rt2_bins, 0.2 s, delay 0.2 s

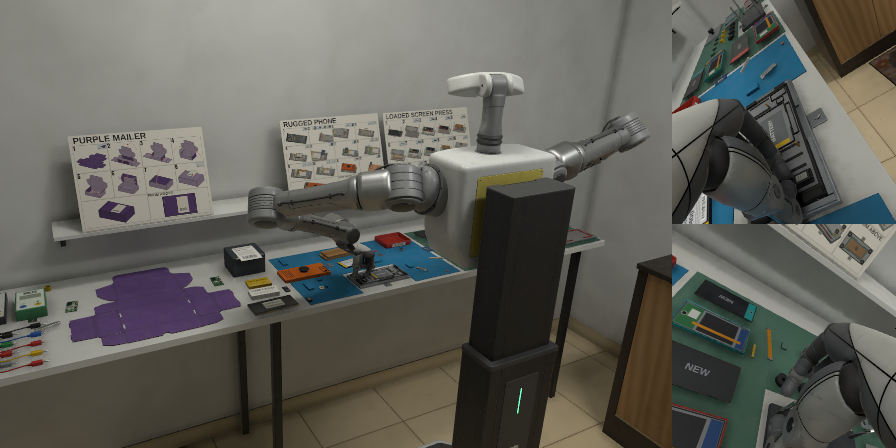R 457 -458 155, 0 0 -100, 97 -24 0, 10, tips 17 32 122, 18 69 124, 7 47 80, -10 44 71. L 471 123 18, 0 0 -100, -13 99 0, 0, tips 18 -42 123, 19 -59 124, 7 -48 70, -11 -46 62. Base. Camera -1085 1025 896, 83 -43 -35, -45 -89 2

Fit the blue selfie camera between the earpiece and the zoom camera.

0 128 128 128 128 128 128 231 128 128 128 128 128 128 128 128 128 128 128 128 127 129 127 128 128 128 255 128 128 128 128 128 128 128 128 128 128 128 128 128 128 128
